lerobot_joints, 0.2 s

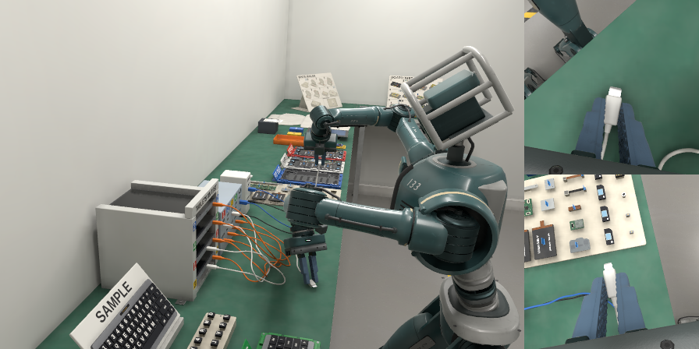R joints 145 68 -134 110 -97 107 -62, 395 -462 1046, 1 -51 -86, -100 -4 1, 11. L joints 94 -2 -112 83 -70 96 25, 354 9 840, -28 42 -86, 83 56 0, 15. Torso joints 341. Base. Camera 249 1227 1544, 19 -93 -31, -98 -22 4
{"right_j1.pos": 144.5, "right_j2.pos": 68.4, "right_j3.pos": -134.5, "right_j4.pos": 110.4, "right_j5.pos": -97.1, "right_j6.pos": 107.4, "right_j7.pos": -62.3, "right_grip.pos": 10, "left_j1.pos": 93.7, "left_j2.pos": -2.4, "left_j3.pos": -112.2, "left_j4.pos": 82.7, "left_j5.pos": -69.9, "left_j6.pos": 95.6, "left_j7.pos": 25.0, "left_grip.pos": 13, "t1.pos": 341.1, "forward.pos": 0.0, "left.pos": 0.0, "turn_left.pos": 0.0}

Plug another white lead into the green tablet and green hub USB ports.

{"right_j1.pos": 142.6, "right_j2.pos": 64.9, "right_j3.pos": -132.2, "right_j4.pos": 112.0, "right_j5.pos": -94.5, "right_j6.pos": 105.6, "right_j7.pos": -61.2, "right_grip.pos": 0, "left_j1.pos": 96.2, "left_j2.pos": -2.1, "left_j3.pos": -111.0, "left_j4.pos": 84.9, "left_j5.pos": -70.2, "left_j6.pos": 97.6, "left_j7.pos": 21.3, "left_grip.pos": 0, "t1.pos": 341.2, "forward.pos": 0.0, "left.pos": -0.1, "turn_left.pos": 0.0}
